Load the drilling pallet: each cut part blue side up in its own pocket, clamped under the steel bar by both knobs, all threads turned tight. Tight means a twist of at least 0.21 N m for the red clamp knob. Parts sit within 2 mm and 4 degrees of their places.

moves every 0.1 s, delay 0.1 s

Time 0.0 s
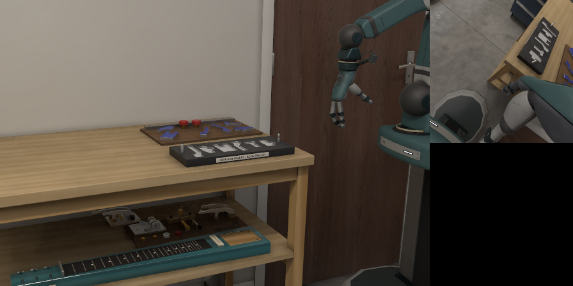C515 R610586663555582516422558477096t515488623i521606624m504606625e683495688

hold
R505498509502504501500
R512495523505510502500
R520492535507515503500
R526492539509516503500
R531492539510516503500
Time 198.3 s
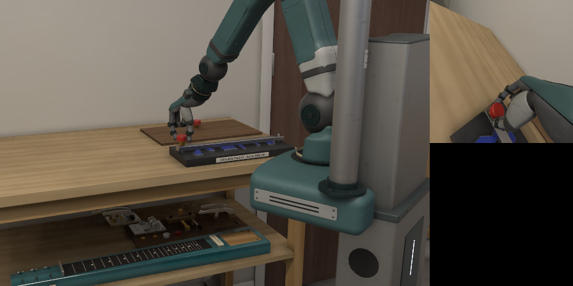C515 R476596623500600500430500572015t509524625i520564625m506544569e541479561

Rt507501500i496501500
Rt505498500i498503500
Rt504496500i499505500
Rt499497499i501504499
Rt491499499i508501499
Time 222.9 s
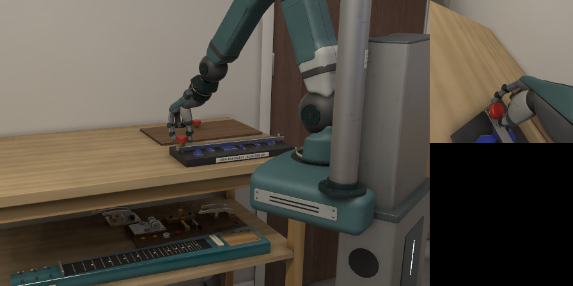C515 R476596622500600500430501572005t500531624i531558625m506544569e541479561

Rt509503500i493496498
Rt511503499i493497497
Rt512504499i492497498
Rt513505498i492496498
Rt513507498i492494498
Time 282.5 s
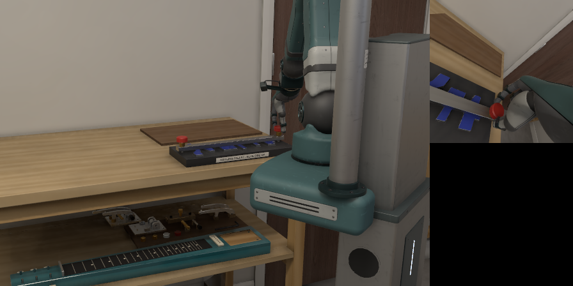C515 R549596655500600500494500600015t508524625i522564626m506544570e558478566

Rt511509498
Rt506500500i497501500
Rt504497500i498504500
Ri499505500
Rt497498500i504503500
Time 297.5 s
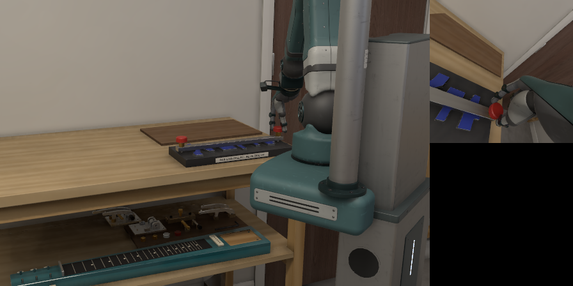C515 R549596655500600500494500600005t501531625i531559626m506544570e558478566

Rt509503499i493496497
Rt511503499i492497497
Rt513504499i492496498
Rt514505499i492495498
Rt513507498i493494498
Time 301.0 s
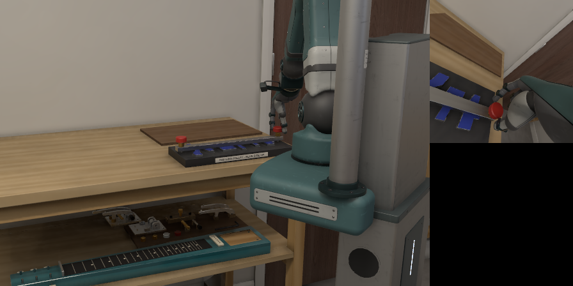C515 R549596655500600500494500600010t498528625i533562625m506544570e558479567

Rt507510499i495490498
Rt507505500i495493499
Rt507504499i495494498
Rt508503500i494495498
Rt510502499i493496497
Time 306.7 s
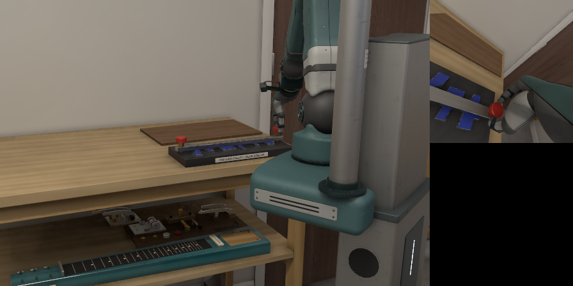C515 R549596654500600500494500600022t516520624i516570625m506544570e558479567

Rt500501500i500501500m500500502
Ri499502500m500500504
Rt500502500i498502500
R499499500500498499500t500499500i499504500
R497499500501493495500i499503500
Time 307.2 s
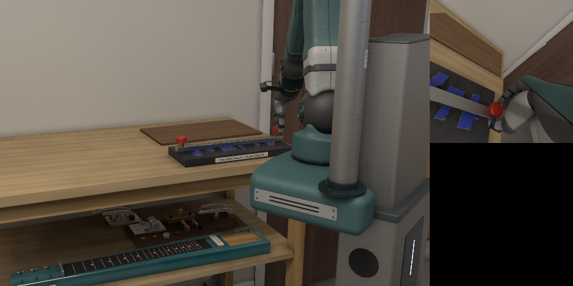C515 R550596654501600500493500600022t515521624i515572625m506544574e558479567

R495498499501488492500
R496499499501486491500
R497499499502487491500
R497500499503487492500
R497500499503488492500
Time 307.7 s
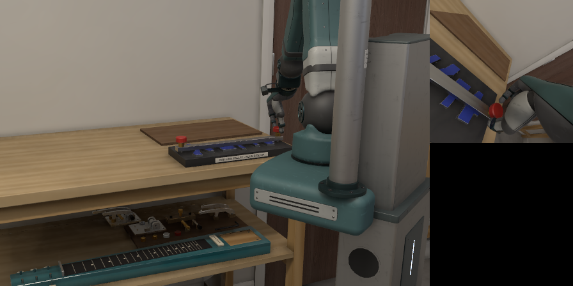C515 R548596654515599505471500596024t515520624i515574625m506544574e558478566

R498501498503488492500
R499501499503490493500
R499500499502494496500
hold
hold
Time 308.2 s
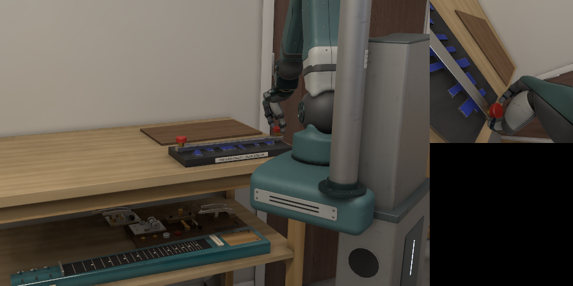C515 R548596654523597511458500591024t515520624i515574625m506544574e557478565

Rt500509500i500491500
Rt500512500i500488500
Rt500512500i501488500
R500500501t500502499i500499499
Rt501513496i502489496m500500498
Rt503527490i504476490m500500497
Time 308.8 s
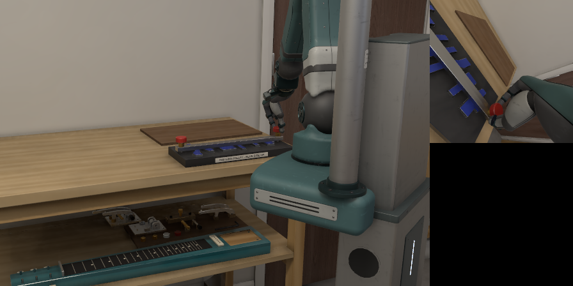C515 R548596654523597511458500591016t515524625i515567626m507544574e557478565

Rt504535486i506469486
Ri505471487m500500497
R500499501499502501500t503535486i506469486m500500497
R500499502498507505500m500500497
R500499502497512508500m500500497
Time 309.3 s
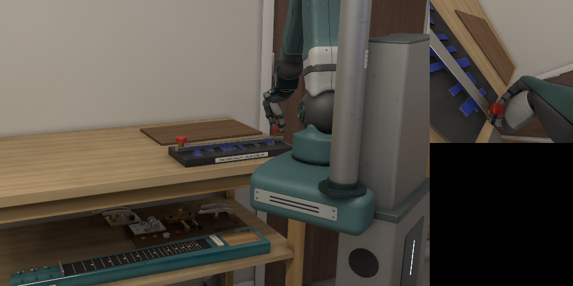C515 R548596654522597509460500592013t515526624i515565625m507544569e558478566

R501499502497514510500t504535486m500500497
R502499502497515510500
R502499502497515510500m500500497
R503499502498516511500t509535485m500500497
R504499502499516511500
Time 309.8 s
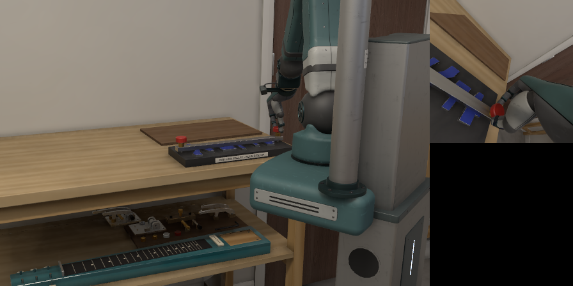C515 R548596654506600501484500599013t509526624i516564624m507544565e558478566

R504499502499516511500t513535486m500501498
R504499501499516511500
R504499501500516511500
R505499500501516511500t518536486i504471487
R505500500501516511500
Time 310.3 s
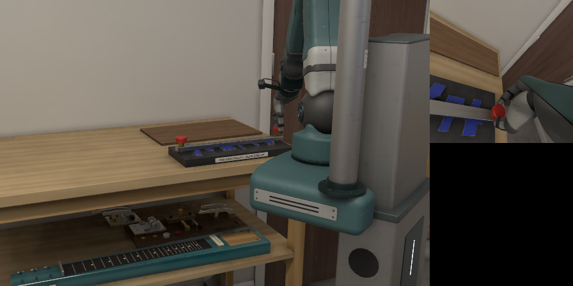C515 R548596654488599502511500599012t504527623i517563624m507545563e559478566

R505500500502515511500t522535486
R505500499502515511500
R505500499503515511500t525535486
R506500499503514511500t527535486i503471486
R506500499504513511500t529534486
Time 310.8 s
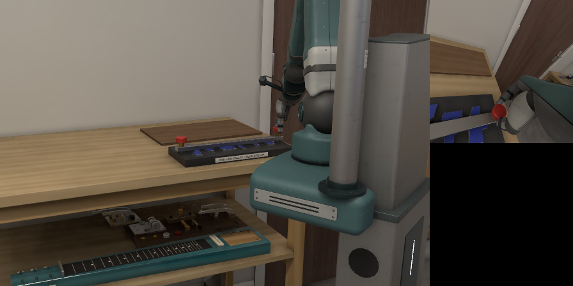C515 R548596654471595511534500594010t500529621i518563625m507545563e559478565

R505500500503511509500
R505500500502508506500
hold
hold
Rt525529490i502471486
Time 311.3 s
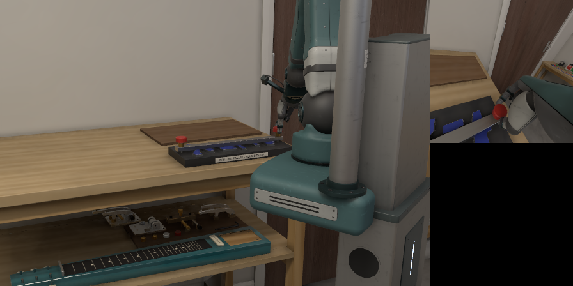C515 R548596654464592517544500590008t498531620i519564625m507545563e559478565

Rt513511499i500488496
Rt500499500i500501500
Rt500497500i499503500
Rt501495500i500505500
Rt508490503i498509500m500499504
Rt513490504i498507500m500498507
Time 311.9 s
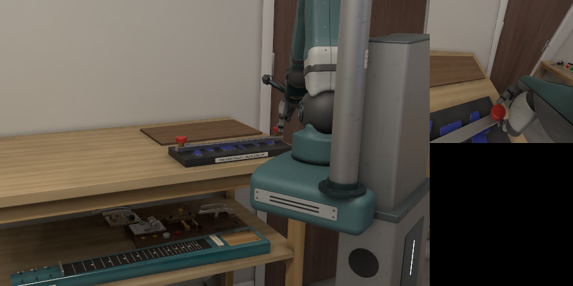C515 R549596654464591518545500589016t498526620i519569626m507545563e559478565

Rt514493504i497504500m500499508
Rt510498502i498501500m500499507
Rt506500501m499500505
hold
Rt502500500
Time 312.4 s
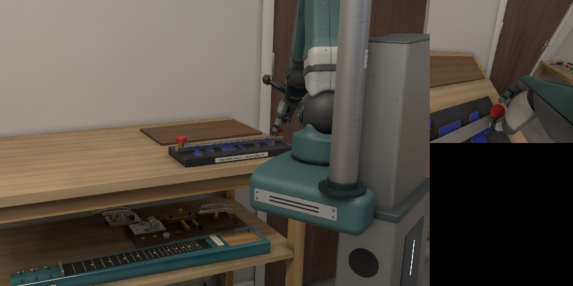C515 R549596654464591519545500589024t514519624i516574626m506543573e559478565

hold
Rm500500501
R499493500t501500500
R498485500500499499500t501498500i500502500
R489480499499494497500
R478481498498488494500
R470486497497484492500
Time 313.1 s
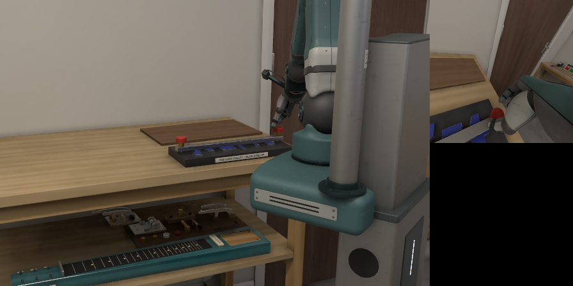C515 R546590654465592516540500591026t515518624i516576626m506543574e559477559

R468492496498483492500
R469496495498483492500
R469498495499483492500
R469500494499483492500
R468500493500482492500
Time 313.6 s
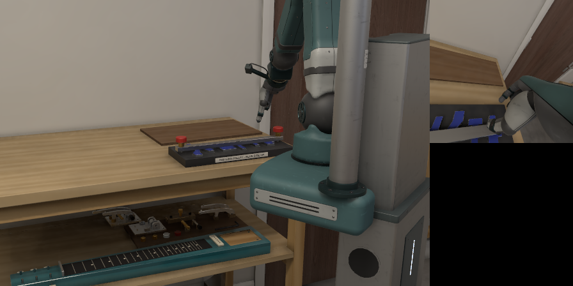C515 R530587652478598502508500600027t515517624i516576626m506543574e556476558

R469500491500482492500
R470499491501483493500
R471499490501483493500
R471500489501483493500
R472501488502482493500
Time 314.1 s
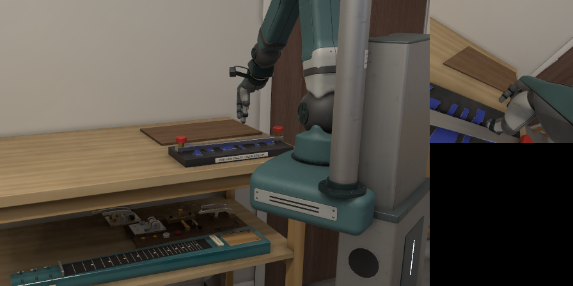C515 R517587648490600498479500598027t515517624i516576626m506543574e554477559

R472500488503482493500
R472500487503482493500
R472500486503483494500
R473500486503483494500
R474500485504483494500
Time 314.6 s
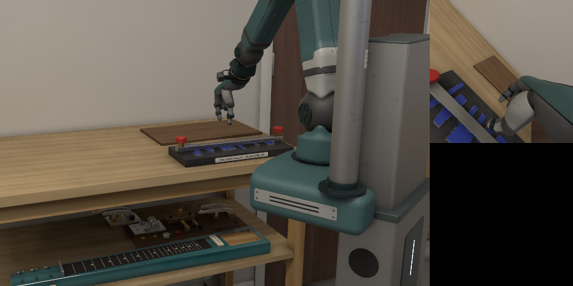C515 R504587642503600502450500587027t515517624i516576626m506543574e551477559

R474500484505482494500
R475500483505482495500
R475500482505483495500
R475500481505483495500
R475500480506483496500
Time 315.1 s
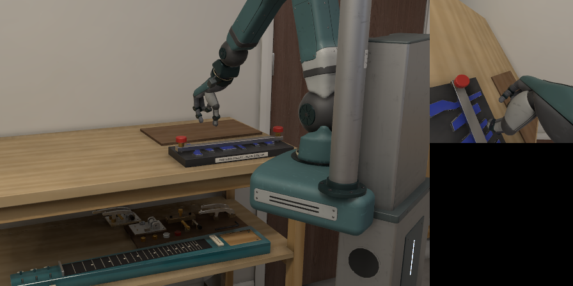C515 R492587635512598513425500567027t515517624i516576626m506543574e548477557

R476501480507483496500
R476501479507482496500
R476501478507483496500
R477500477507483497500
R478500476507484498500
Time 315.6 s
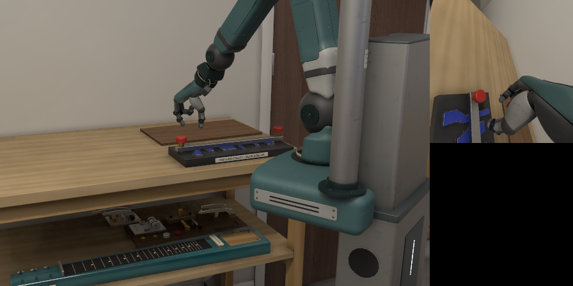C515 R480587626513595529408500540027t515517624i516576626m506543574e546477555

R485500483505489499500
R493500492502495500500
hold
R499500499
R499500499500500500500
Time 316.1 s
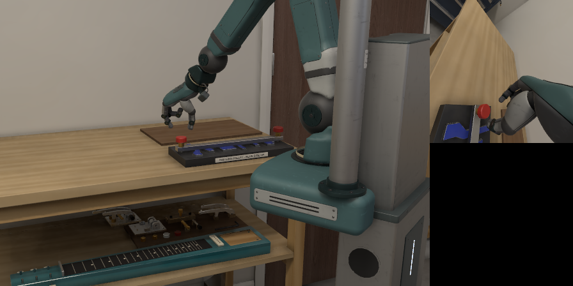C515 R475587621510593536404500528027t515517624i516576626m506543574e546477554

hold
R500503500
R501511500
R501517500
R500518501
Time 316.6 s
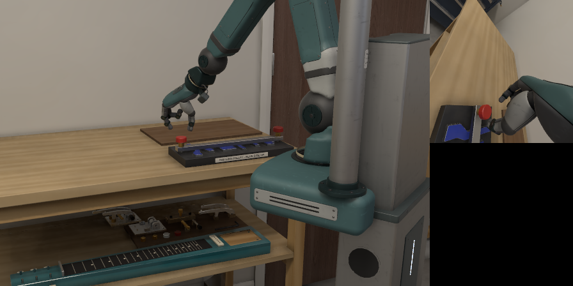C515 R475590621510593536404500528027t515517624i516576626m506543574e544478556

R501516500
R501512500
R500508500
hold
R500501500
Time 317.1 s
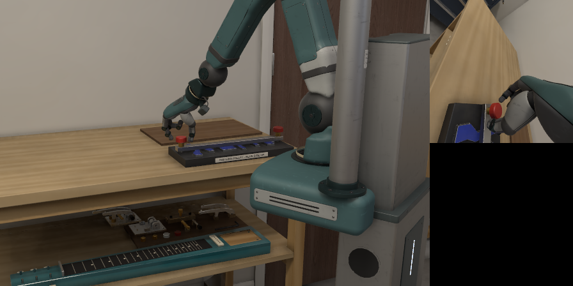C515 R475596621510593536404500528027t515517624i516576626m506543574e540479559

hold
hold
R500499500t500510500i500490500
R500499500499501500500t500505500i500495500
R500499500496505501500t500505500i500494500
R500499502492510503500t500499500i500494500
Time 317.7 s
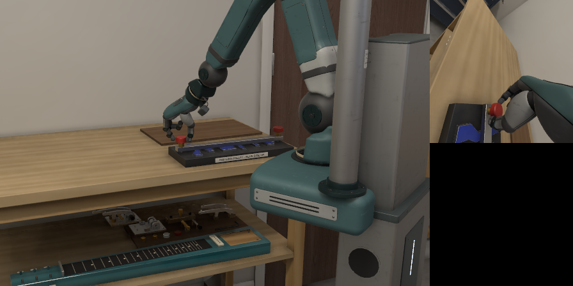C515 R475596621510594534405500530019t515523624i516570626m506543574e541479559

R500499502490513504500i499494500
R500500502489514504500i499494500
R501500502490514504500t500506499i500493498
R501500502490515505500t502519495i503481493m500500497
R502500502490516506500t503530491i505471488
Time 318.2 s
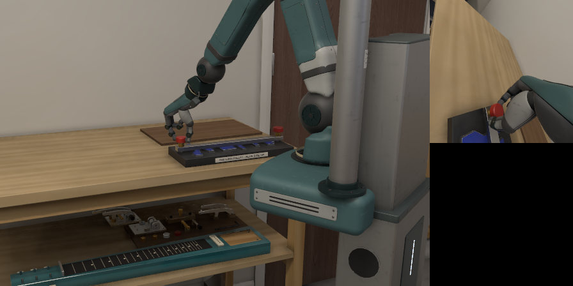C515 R475596621508599514415500553015t514524624i515565626m506543574e540479560

R502499503491516506500t504535487i506466483m500500497
R503499503491516507500m500500497
R503499503492515507500t507534487i505466484m500500497
R503499502495510505500m500500497
R502499502498504502500t510534487m500500497
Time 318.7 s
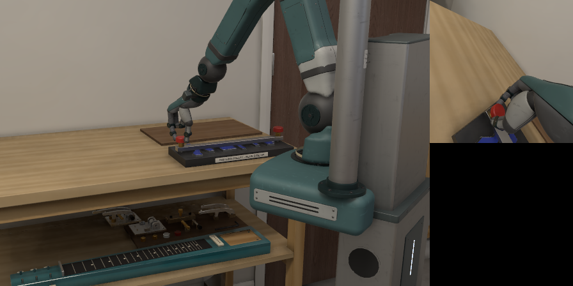C515 R475596621499600499431500572013t510525624i516564625m506543569e541479561

hold
Rt511534487m500500497
R502500502500501500500
R503500502497506503500t512535486m500500497
R503499502494512506500
R504499502493515508500
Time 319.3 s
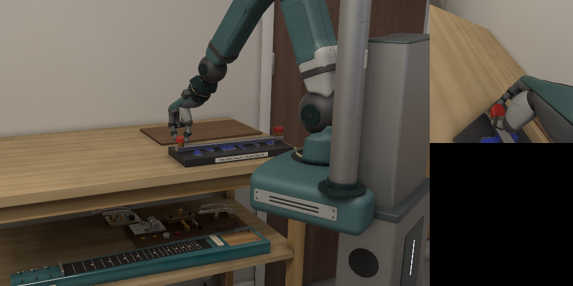C515 R475596621496600496435500576013t511525624i516564625m506543565e541479561

R504500502494515509500i506467484m500501499
R504500502494515509500
R504499502495514509500t513534486
R503499501497509506500
hold
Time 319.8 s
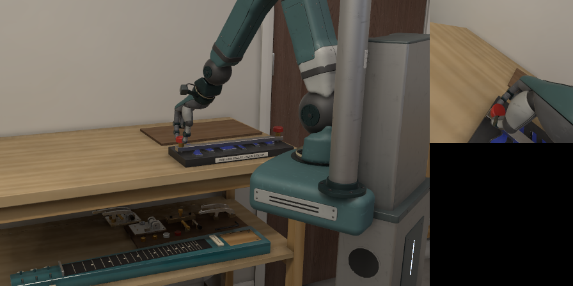C515 R475596622479597490456500590013t511526624i516564625m506544563e542479561

hold
R502499501498506504500
R503500501496511508500t515534486m500501499
R504500501496513510500
R503500501497512510500
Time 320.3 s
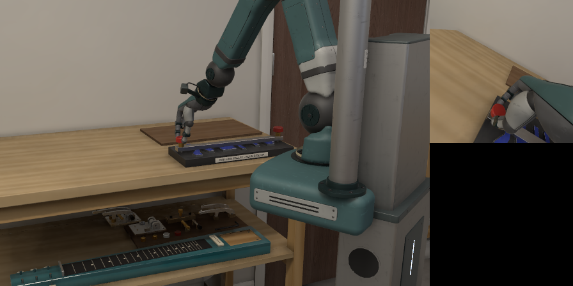C515 R475596622471595489465500594014t511526624i516564625m506545563e542479561

R503500501497512511500
R503499501497511510500
R503499501498507507500
hold
R502499501t517534486i506467485
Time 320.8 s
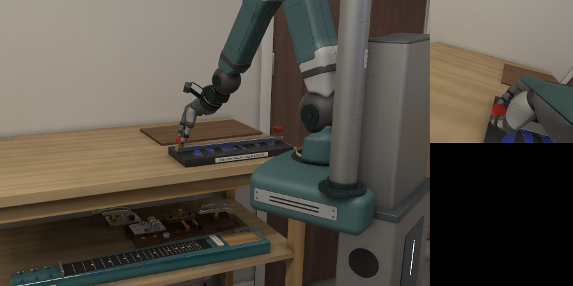C515 R475596622456589491480500598013t510526623i516565625m506545562e542479561

hold
Rt514526492i504474490
Rt505509498i501491497
Rt500499500i500501500
Rt500497500i500503500
Rt500495500i500504500
Rt503492500i500508499m500499505
R501500501t505494501m500498507
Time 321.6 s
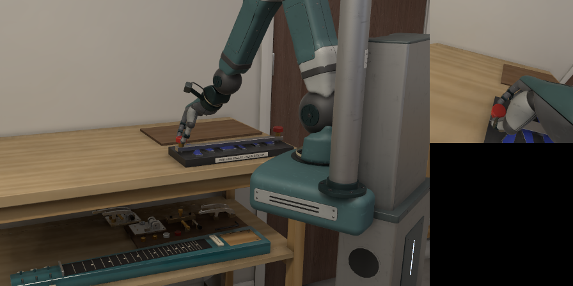C515 R475596622455589491481500598020t510523623i516569626m506545562e542479561

R501500501t504497501i499504500m500499508
R501500501500500499500t503501501m500499507
R502500501501496495500i500499500m500500505
R502500502502492491500
R500500502503489490500
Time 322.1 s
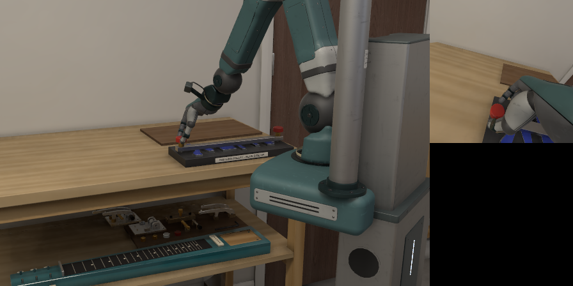C515 R476596622460591491477500597024t515519625i515574625m506543573e543479561

R498500501504488490500m500500501
R498500500504487489500
R498499499505486489500
R497499499505485490500
R497499499506485490500
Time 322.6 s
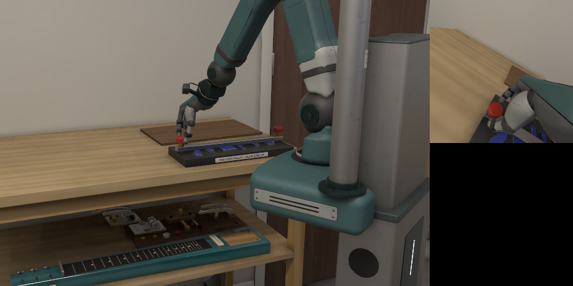C515 R476596622480598490456500590024t515519625i515574625m506543574e542479561

R497500498506485491500
R497499498507484491500
R498500498507484491500
R498500498508484492500
R498500498508484492500
